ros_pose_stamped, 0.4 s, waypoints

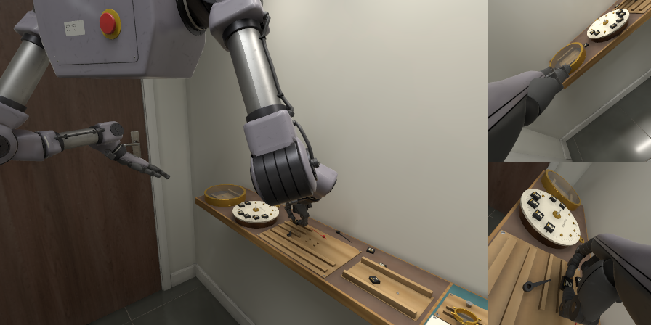R 327 -322 34, 13 -5 -99, 74 67 6, 7, tips 15 30 108, 22 59 110, 5 45 63, -12 43 55, -28 40 51. L 241 239 108, 1 0 -100, -82 57 0, 29, tips 56 -104 75, 30 -143 96, 5 -153 102, -20 -145 97, -44 -123 85. Base. Camera -476 -454 466, 89 36 -28, 37 -93 0
right_pose: {position: {x: 0.3272, y: -0.3220, z: 0.0341}, orientation: {x: 0.403, y: 0.912, z: 0.003, w: 0.071}}
right_gripper: {position: 0.0067}
right_thumb: {thumb_x: 0.0148, thumb_y: 0.0301, thumb_z: 0.1082}
right_index: {index_x: 0.0219, index_y: 0.0590, index_z: 0.1097}
right_middle: {middle_x: 0.0050, middle_y: 0.0446, middle_z: 0.0634}
right_ring: {ring_x: -0.0118, ring_y: 0.0428, ring_z: 0.0555}
right_little: {little_x: -0.0278, little_y: 0.0403, little_z: 0.0508}
left_pose: {position: {x: 0.2412, y: 0.2392, z: 0.1081}, orientation: {x: -0.465, y: 0.885, z: -0.001, w: 0.003}}
left_gripper: {position: 0.0293}
left_thumb: {thumb_x: 0.0556, thumb_y: -0.1038, thumb_z: 0.0747}
left_index: {index_x: 0.0303, index_y: -0.1429, index_z: 0.0964}
left_middle: {middle_x: 0.0050, middle_y: -0.1534, middle_z: 0.1024}
left_ring: {ring_x: -0.0201, ring_y: -0.1447, ring_z: 0.0972}
left_little: {little_x: -0.0444, little_y: -0.1225, little_z: 0.0851}
base: {forward: 0.0000, left: 0.0000, turn_left: 0.000}

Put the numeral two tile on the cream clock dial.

right_pose: {position: {x: 0.3665, y: -0.2354, z: 0.0370}, orientation: {x: 0.424, y: 0.903, z: 0.000, w: 0.071}}
right_gripper: {position: 0.0000}
right_thumb: {thumb_x: 0.0167, thumb_y: 0.0380, thumb_z: 0.1050}
right_index: {index_x: 0.0220, index_y: 0.0511, index_z: 0.1056}
right_middle: {middle_x: 0.0050, middle_y: 0.0446, middle_z: 0.0633}
right_ring: {ring_x: -0.0116, ring_y: 0.0424, ring_z: 0.0563}
right_little: {little_x: -0.0276, little_y: 0.0404, little_z: 0.0507}
left_pose: {position: {x: 0.2411, y: 0.2389, z: 0.1080}, orientation: {x: -0.465, y: 0.885, z: -0.002, w: 0.002}}
left_gripper: {position: 0.0288}
left_thumb: {thumb_x: 0.0554, thumb_y: -0.1039, thumb_z: 0.0746}
left_index: {index_x: 0.0300, index_y: -0.1428, index_z: 0.0966}
left_middle: {middle_x: 0.0050, middle_y: -0.1529, middle_z: 0.1029}
left_ring: {ring_x: -0.0201, ring_y: -0.1446, ring_z: 0.0973}
left_little: {little_x: -0.0442, little_y: -0.1228, little_z: 0.0853}
base: {forward: 0.0000, left: 0.0001, turn_left: 0.000}
